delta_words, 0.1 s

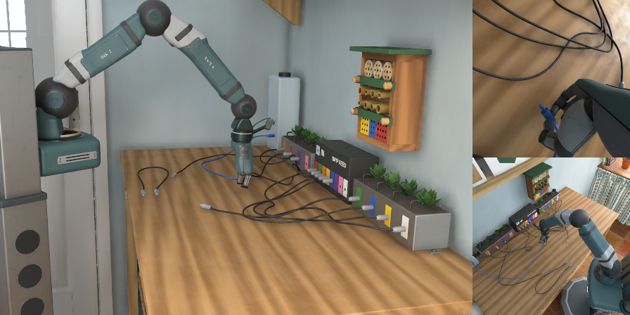R 24 455 1663, -12 80 59, 7 60 -80, 2, tips 18 34 106, 19 57 107, 7 44 63. Base. Camera 479, 0 22 97, 100 -2 0

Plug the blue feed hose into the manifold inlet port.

R right 8 down 1 away 3 tipaway 2 ccw 14 tipright 8 close 2t501505497i501495498m500500500 B500500500
